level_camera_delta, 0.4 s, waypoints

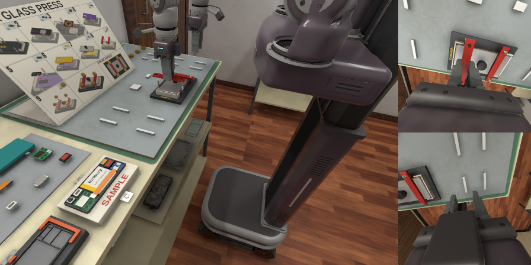R 8 303 861, -2 100 0, 30 1 95, 38. L -86 324 636, 1 100 0, 26 0 97, 17. Base. Camera 1253, 4 68 73, 100 -6 0

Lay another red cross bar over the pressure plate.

R499500500501500500500 L504507502500504500484 B500500500
